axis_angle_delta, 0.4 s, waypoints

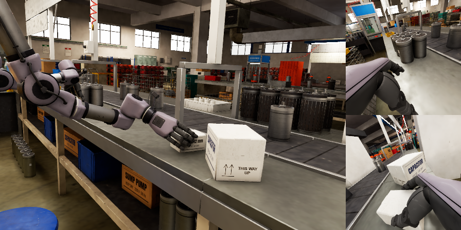R 607 -391 61, 80 -19 -57, -23 -97 0, 73, tips 16 6 125, 25 94 128, 5 93 125, -15 93 121, -38 96 106. L 543 425 102, 40 -1 -92, -10 -99 -3, 96, tips 15 12 123, 26 -105 124, 5 -106 125, -16 -106 122, -40 -102 103. Base. Camera -26 -997 302, 67 72 -19, 74 -67 5

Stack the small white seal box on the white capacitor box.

right position: -0.1 -0.7 6.6; rotation: 0.02 0.01 1.00 6.6; gripper: 5.8; thumb: 0.1 3.7 -0.6; index: -0.1 -1.3 0.2; middle: 0.0 -1.4 -0.1; ring: 0.0 -0.7 0.0; little: 0.0 -0.4 0.2
left position: 0.0 0.0 0.0
base: 0.0 0.0 0.0
